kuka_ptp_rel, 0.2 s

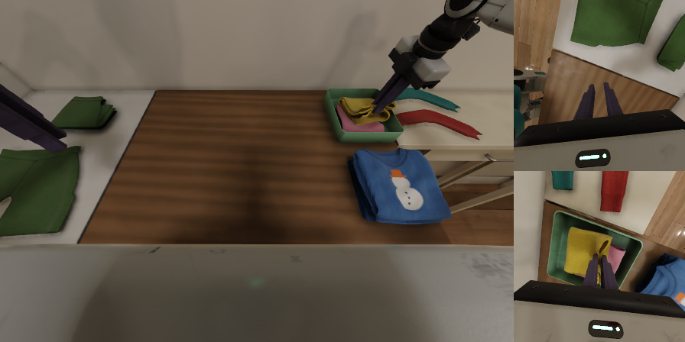R joints 102 49 -103 68 99 -82 98, 587 -371 74, 12 4 -99, -98 -18 -13, 8. L joints 124 80 -99 115 105 -107 -23, 360 386 178, 4 0 -100, 87 50 4, 22. Torso joints 269. Base. Head 0 58. Camera 138 0 423, 53 0 -85, 0 -100 0

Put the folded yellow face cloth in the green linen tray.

R: PTP_REL {A1 -0.28, A2 0.03, A3 0.06, A4 0.18, A5 -0.61, A6 1.02, A7 0.06}
R: GRIP(5.2)
